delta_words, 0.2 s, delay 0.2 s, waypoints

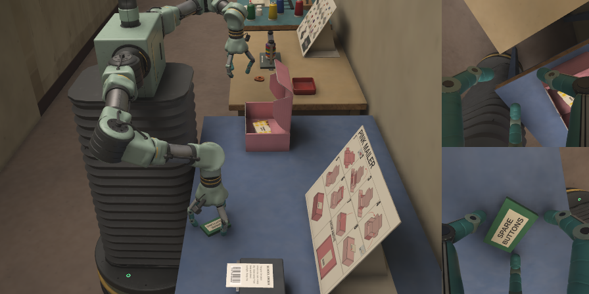R -57 964 1084, 0 100 1, -55 0 84, 92, tips 0 -54 147, 46 27 147, -47 27 147. L 38 810 1836, 0 100 0, 100 0 -5, 69, tips 0 43 144, 37 -21 144, -37 -21 144. Base. Camera 980, -2 54 84, 100 4 0

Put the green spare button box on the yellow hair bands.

R away 1 tipaway 0 close 32t500517500i485492500m515491500 L right 0 open 1t500499499i501500501m500499500 B500500500
